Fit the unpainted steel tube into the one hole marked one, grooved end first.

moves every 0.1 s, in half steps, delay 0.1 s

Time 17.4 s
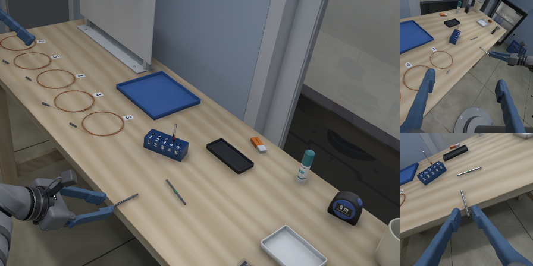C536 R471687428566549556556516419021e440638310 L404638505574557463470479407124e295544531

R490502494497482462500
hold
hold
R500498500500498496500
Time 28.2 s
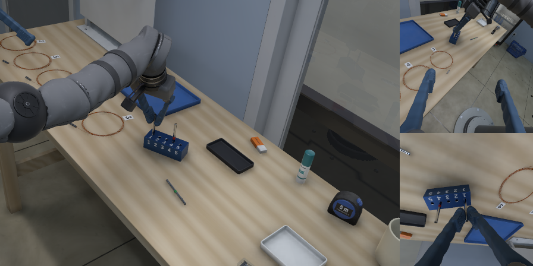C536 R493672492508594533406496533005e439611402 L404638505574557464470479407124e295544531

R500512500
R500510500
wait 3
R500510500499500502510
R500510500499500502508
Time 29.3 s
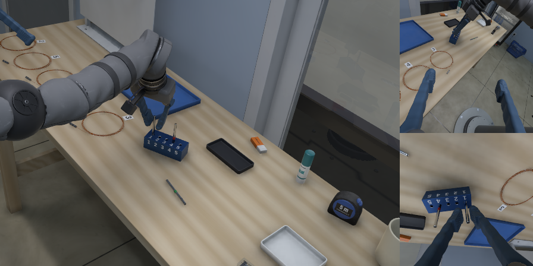C536 R493675492508594533406496533014e438611403 L404638505574557464470479407124e295544531

R499484497
R499464493
R498440490
R497424486
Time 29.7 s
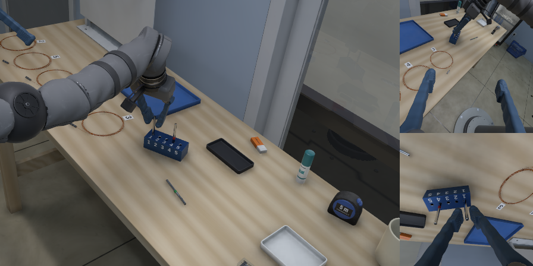C536 R492671491508594533406496533014e439611402 L404638505574557464470479407124e295544531

R497410486500500500523
R497396481e529474471
R496382479500500500500
R494372478
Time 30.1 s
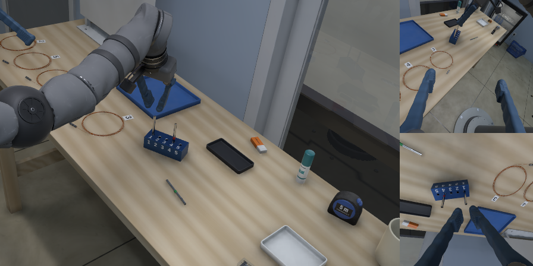C536 R492656489508594533406496534014e443610398 L404638505574557463470479407124e295544531

R495388481
R496428488
hold
hold
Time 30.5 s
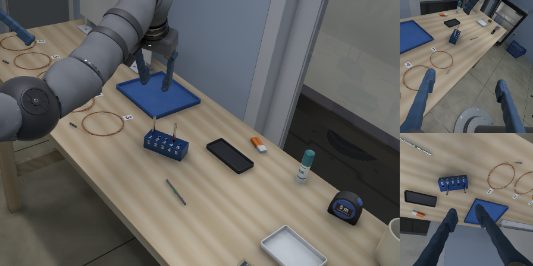C536 R491640486508594533406496534037e446603395 L404638505574557464470479407124e295544531

hold
hold
hold
hold
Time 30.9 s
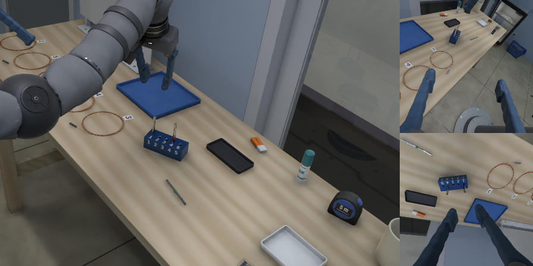C536 R491639486508594533406496534037e446603395 L404638505574557464470479407124e295544531

hold
hold
hold
hold
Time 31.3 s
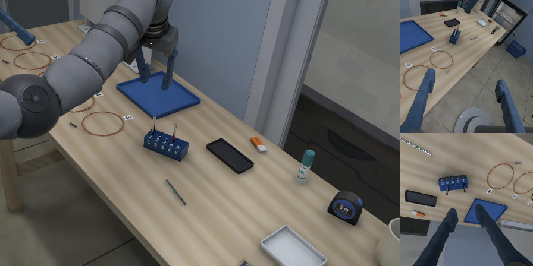C536 R491639486508594533406496534037e446603395 L404638505574557464470479407124e295544531

hold
hold
hold
hold
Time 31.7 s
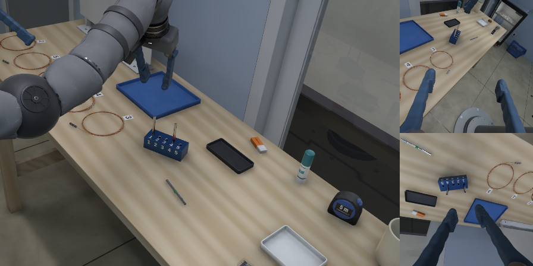C536 R491639486508594533406496534037e446603395 L404638505574557464470479407124e295544531

done
